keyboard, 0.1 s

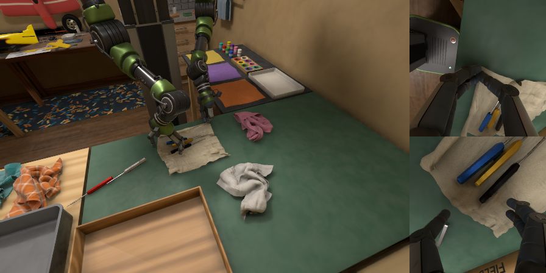R -175 554 511, 0 100 0, 97 0 -24, 102, tips 0 -60 146, 12 59 147, -12 59 146. L -7 575 707, 3 100 -9, 48 -9 -87, 0, tips 0 5 146, 12 -2 147, -12 -3 147. Base. Camera 600, -3 70 72, 100 4 0

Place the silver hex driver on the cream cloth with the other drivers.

R> a4 s3 e4
